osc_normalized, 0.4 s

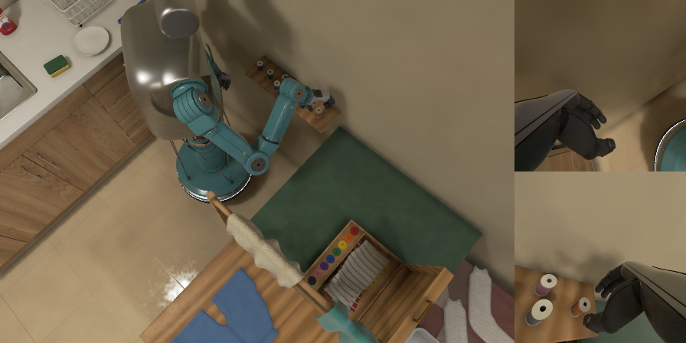R 508 -206 978, 6 -1 -100, 100 0 6, 43, tips 15 18 125, 21 76 126, 4 76 126. L 163 293 513, -26 -21 -94, -72 -60 34, 30, tips 15 -24 124, 21 -69 125, 4 -69 125. Base. Camera 161 -876 2226, 4 35 -94, 97 -25 -6

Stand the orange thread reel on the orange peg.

[0.050, 0.029, -0.073, 0.000, 0.000, 0.000, 0.10, 0.000, 0.000, 0.000, 0.000, 0.000, 0.000, 0.000, 0.000, 0.000, 0.000, 0.000, 0.000, 0.000, 0.000, 0.000, 0.38, 0.000, 0.000, 0.000, 0.000, 0.000, 0.000, 0.000, 0.000, 0.000, 0.000, 0.000, 0.000]
